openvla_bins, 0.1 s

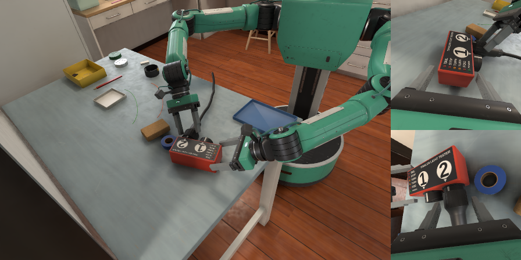R -22 1 847, 23 97 11, -81 12 58, 66. L 75 79 746, -77 19 61, 35 -67 65, 90. Camera 1429, -11 -72 -69

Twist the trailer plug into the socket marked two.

124 114 122 128 128 128 154 135 123 119 128 128 128 208
